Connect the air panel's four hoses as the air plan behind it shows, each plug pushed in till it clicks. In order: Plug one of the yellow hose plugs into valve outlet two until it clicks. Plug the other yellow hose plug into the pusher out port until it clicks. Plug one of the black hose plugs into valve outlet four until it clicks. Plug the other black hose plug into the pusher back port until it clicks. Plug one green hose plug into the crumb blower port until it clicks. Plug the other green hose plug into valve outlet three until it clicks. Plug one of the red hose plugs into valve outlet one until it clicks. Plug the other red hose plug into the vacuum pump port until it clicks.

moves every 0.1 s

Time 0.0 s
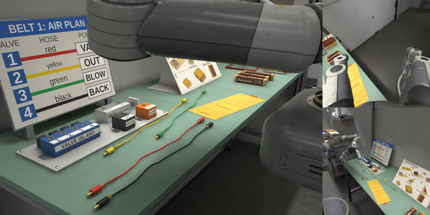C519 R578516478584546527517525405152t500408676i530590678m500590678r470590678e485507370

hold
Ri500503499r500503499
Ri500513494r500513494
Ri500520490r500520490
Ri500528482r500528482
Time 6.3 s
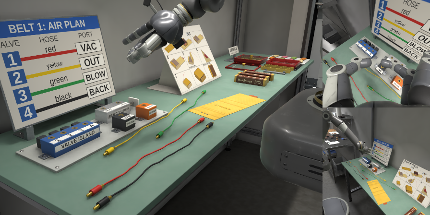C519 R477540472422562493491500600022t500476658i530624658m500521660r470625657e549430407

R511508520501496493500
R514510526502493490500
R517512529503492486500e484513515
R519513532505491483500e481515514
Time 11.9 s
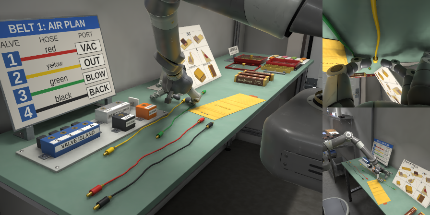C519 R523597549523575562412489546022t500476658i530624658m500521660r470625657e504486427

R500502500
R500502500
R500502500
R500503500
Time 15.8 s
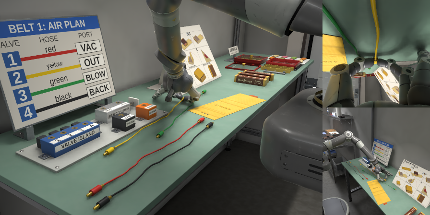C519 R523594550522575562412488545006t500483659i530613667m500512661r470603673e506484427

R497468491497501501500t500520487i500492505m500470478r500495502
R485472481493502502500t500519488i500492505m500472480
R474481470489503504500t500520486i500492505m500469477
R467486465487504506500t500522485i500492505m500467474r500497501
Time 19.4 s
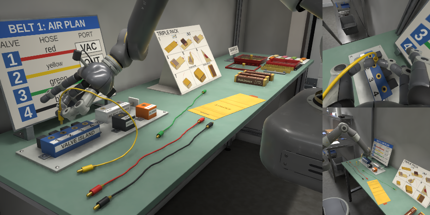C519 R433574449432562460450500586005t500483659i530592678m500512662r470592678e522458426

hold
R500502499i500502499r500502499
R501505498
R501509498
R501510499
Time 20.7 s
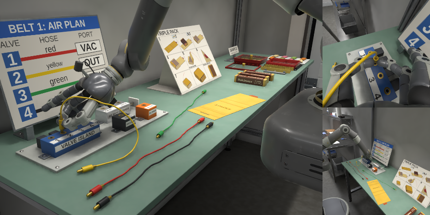C519 R433581448431561460450500586006t500483659i530594677m500512662r470595676e521462429

Rt500519488m500471479
Rt500521486m500468476
R500503500t500522485m500466473
R500500500
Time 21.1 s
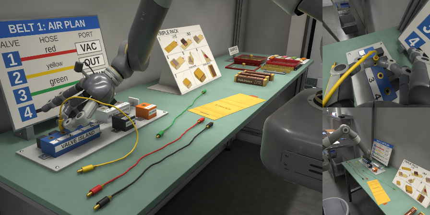C519 R433582448431561460450500586005t500483659i530595677m500512662r470595677e521462429

R500496500
R501495500m500467475r500499500
R502498501t500519487i500497501m500471479r500497501
R502502501t500516490i500495502m500476484r500494502
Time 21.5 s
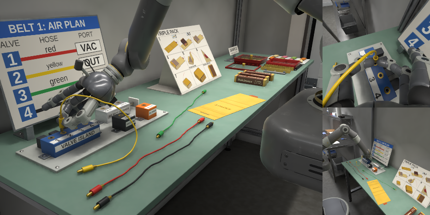C519 R433581448432561460450500586005t500483659i530594677m500512662r470593677e521461429

R500504501t500512492m500481488
R500505500i500499500r500499500
R500506500i500502499r500502499
Rr500504499
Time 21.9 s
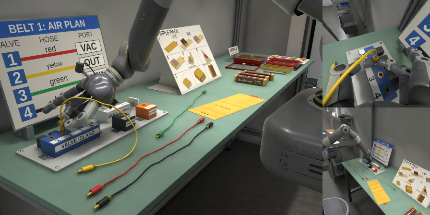C519 R433582448432561460450500586005t500483659i530591678m500512662r470590678e521463429

R500503500t500515491i500503499m500478485r500504499
Rt500517490m500475483
Rt500518488i500502499m500472480
Rt500521486m500468476
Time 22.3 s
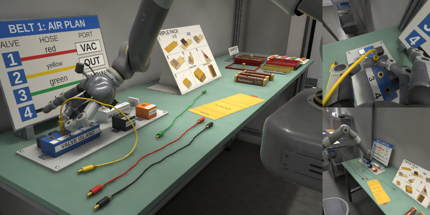C519 R433583448431561460450500586005t500483659i530594677m500512662r470594677e521463430

R500504500t500523484m500466473
R500506500
R500507500
R500507500
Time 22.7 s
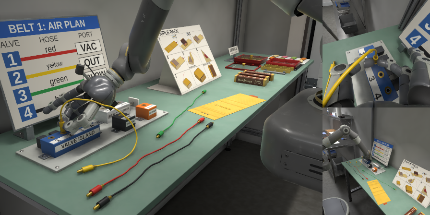C519 R433583448431561460450500586005t500483659i530594676m500512662r470594677e520463430

R500506500
hold
hold
R500503500500500500500t500521485i500502499m500468475r500502499
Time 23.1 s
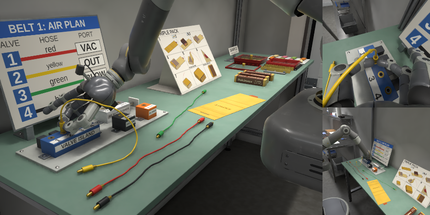C519 R433584448431561460450500586005t500483659i530594676m500512662r470594677e520464430

R500500500t500512491i500513493m500481486r500513493
R499499499t500501497i500521488m500499495r500522487
R498499499t500495499i500519488m500508498
R496498498501500498500t500495499i500516489m500509499r500516489
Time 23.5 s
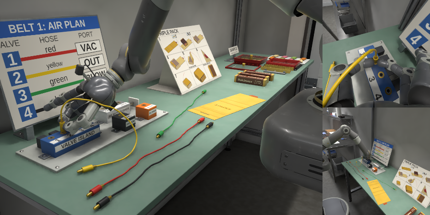C519 R433584448431561460450500586007t500482658i530612667m500513659r470613666e521463430

R495497497502500497500t500494500i500512491m500509501r500512490
R495497497502500497500t500497500m500503501
R497499498502500497500t500499500i500505496
Rt500501500m500499500
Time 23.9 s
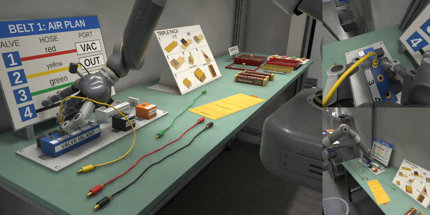C519 R431583447434565462450500586019t500478658i530624657m500520660r470624657e519462426

R500500499
hold
hold
Rt500502500m500497500
Rt500505500m500495500
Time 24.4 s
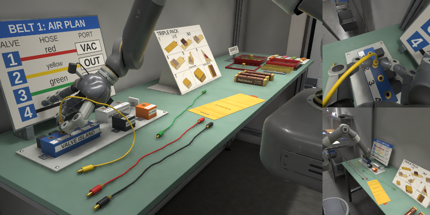C519 R431583447434565462450500586016t500479658i530625657m500518660r470624657e519461426

Rm500495500
Rt500504500m500495500
Rt500500499m500497499
Rt500508495i500497503m500485491r500497503
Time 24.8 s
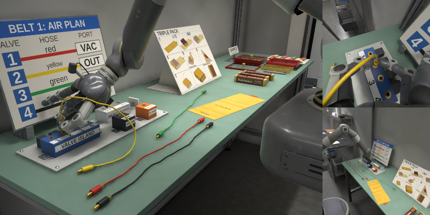C519 R431583447434565462450500586011t500482658i530625657m500515661r470624657e519461426

Rt500515490i500493506m500475483r500495505
Rt500519487i500491508m500470478r500493506
Rt500518488i500492507r500492506
R500501500t500519489i500492506m500471480r500492506
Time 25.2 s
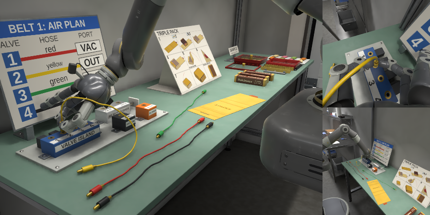C519 R431583447434565462450500586007t500483656i530616664m500513659r470616664e519462426

R500505501i500492506r500492506
R500508501i500494504r500492505
R501511501r500492505
R501512501r500492505
